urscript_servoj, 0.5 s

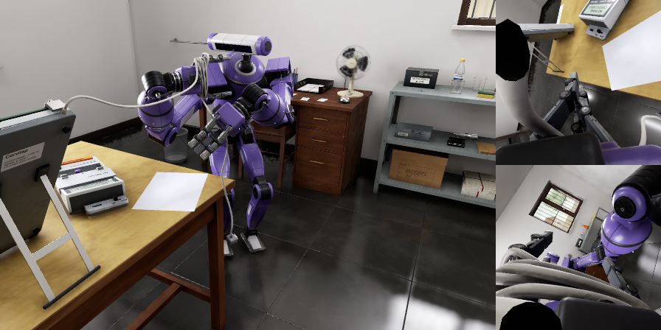R joints 82 55 16 82 138 -96 36, 581 -195 1160, -19 98 4, 22 8 -97, 103. L joints 114 6 -14 50 56 -70 -76, 769 -323 974, 24 -79 -56, -78 19 -60, 0. Torso joints 253. Camera 1815 -474 1376, -88 26 -40, 28 96 1
servoj([1.4344, 0.9607, 0.2808, 1.4361, 2.4155, -1.6756, 0.6328]) # right
rq_move(49) # right
servoj([1.9973, 0.0972, -0.2422, 0.8698, 0.9702, -1.2300, -1.3331]) # left
rq_move(255) # left
set_torso([0.253])

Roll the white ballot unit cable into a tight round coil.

servoj([1.4344, 0.9636, 0.2805, 1.4388, 2.4141, -1.6739, 0.6359]) # right
rq_move(48) # right
servoj([2.0001, 0.0976, -0.2410, 0.8647, 0.9728, -1.2332, -1.3348]) # left
